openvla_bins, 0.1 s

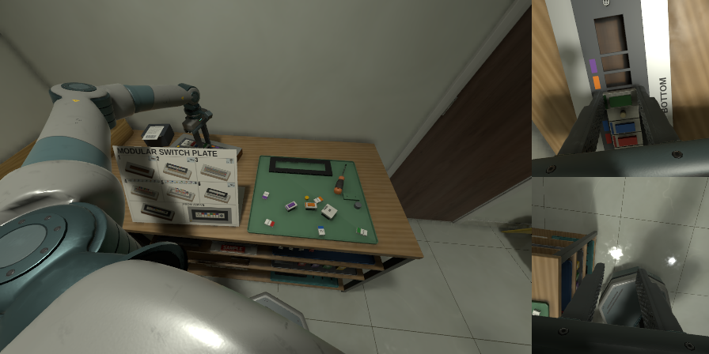R 602 266 333, 0 64 77, -11 76 -63, 44. L -303 -157 910, 0 64 77, -34 72 -60, 45. Base. Head 27 50. Camera 669, 0 -64 -77

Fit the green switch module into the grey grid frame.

128 128 128 128 128 128 89 127 130 131 128 128 128 69 128 128 128 128 128
